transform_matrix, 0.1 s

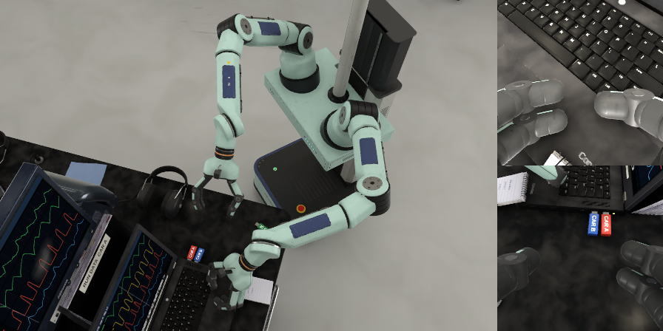R 678 300 1115, 47 50 -73, 72 -69 -1, 79, tips 0 -52 177, 15 50 178, -15 50 178. L 798 527 1023, 64 0 -77, 1 -100 0, 25, tips 0 24 158, 15 -23 160, -15 -23 160. Camera 879 942 2546, -23 -44 -87, -88 47 -1
right matrix: 0.510 0.720 0.471 0.678 0.521 -0.694 0.497 0.300 0.685 -0.008 -0.729 1.115; gripper: 0.079; thumb: 0.000 -0.052 0.177; index: 0.015 0.050 0.178; middle: -0.015 0.050 0.178
left matrix: 0.766 0.007 0.643 0.798 0.006 -1.000 0.004 0.527 0.643 0.001 -0.766 1.023; gripper: 0.025; thumb: 0.000 0.024 0.158; index: 0.015 -0.023 0.160; middle: -0.015 -0.023 0.160

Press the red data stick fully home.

right matrix: 0.518 0.714 0.471 0.699 0.529 -0.700 0.479 0.329 0.672 0.001 -0.741 1.077; gripper: 0.080; index: 0.015 0.051 0.178; middle: -0.015 0.051 0.178
left matrix: 0.767 0.006 0.642 0.798 0.005 -1.000 0.003 0.527 0.642 0.001 -0.767 1.024
